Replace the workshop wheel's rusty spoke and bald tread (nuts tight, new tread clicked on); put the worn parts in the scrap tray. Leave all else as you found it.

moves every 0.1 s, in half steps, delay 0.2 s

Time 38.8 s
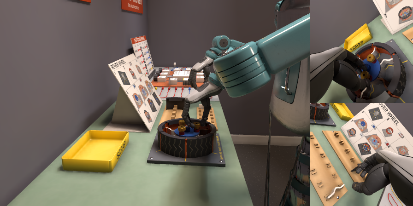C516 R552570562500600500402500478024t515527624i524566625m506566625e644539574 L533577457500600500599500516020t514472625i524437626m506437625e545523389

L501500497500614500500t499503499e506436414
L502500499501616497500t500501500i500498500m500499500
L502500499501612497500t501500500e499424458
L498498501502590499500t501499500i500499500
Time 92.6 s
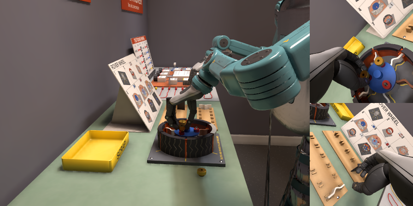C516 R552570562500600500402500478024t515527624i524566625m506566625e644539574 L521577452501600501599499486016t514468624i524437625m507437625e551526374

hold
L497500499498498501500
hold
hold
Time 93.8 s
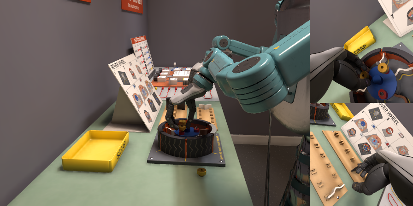C516 R552570562500600500402500478024t515527624i524566625m506566625e644539574 L520577453501600501600499504022t514472625i524436625m507435625e550528379

L501502497499608498500i500499500e501442443
L500500500501600497500t500501500e488432468
L497500499501590497500i500499500m500499500
L495498497502580499500
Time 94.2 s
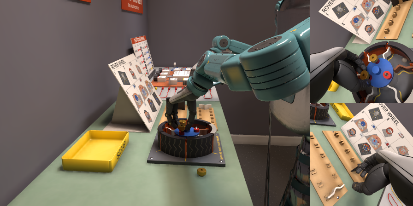C516 R552570562500600500402500478024t515527624i524566625m506566625e644539574 L521577452501600499567499426026t515474624i524433625m507433625e550513363

L495498497500572500500i500499500
L496500499500570500500
L498500501500574500500
L499500503500578500500e493538538
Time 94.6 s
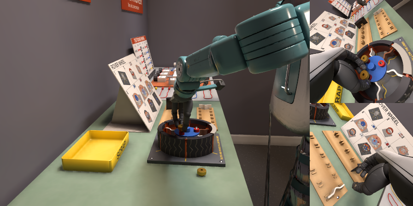C516 R552570562500600500402500478024t515527624i524566625m506566625e644539574 L520577452500600499523499403027t515474624i524433625m507432625e547506364

L501498502501588497500
L503500501499600498500
L501500502500610500500
L501500502500614500500
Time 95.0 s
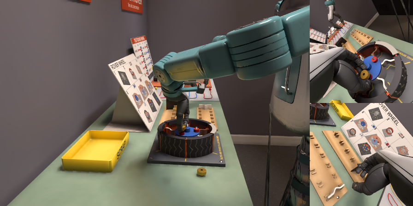C516 R552570562500600500402500478024t515527624i524566625m506566625e644539574 L520577452501600499458500409028t515475624i524432625m507432625e544513377

L500500500500614500500
L498500501499614503500e487476618
L498500501497614503500
L497498499497614503500
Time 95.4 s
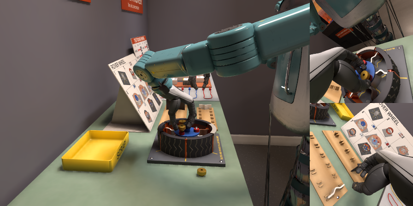C516 R552570562500600500402500478024t515527624i524566625m506566625e644539574 L520577452501600501405501468028t515475624i524432625m507432625e540512400

L499500498497614503500e505482576
L497500499497614503500
L497500499497590503500
L498500501498546501500
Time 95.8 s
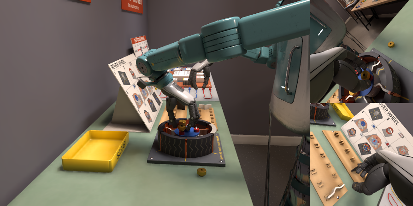C516 R552570562500600500402500478024t515527624i524566625m506566625e644539574 L521577452500600501408500539028t515475624i524432625m507432625e541509413

hold
hold
hold
L500500500501498502500t500498500i499501500m500502500
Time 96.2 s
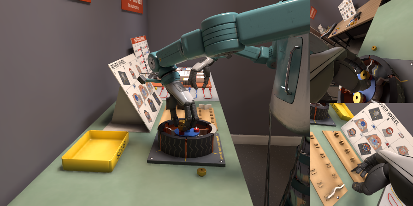C516 R552570562500600500402500478024t515527624i524566625m506566625e644539574 L520577452500600500431500572028t515475624i524432625m507432625e541507418

L500500500501496502500t500496500i499507500m500504500
L499500498500494500500
L500500500500488500500t500496500i500504500m500504500
L500500500500452500500t500501500i500498500m500504500
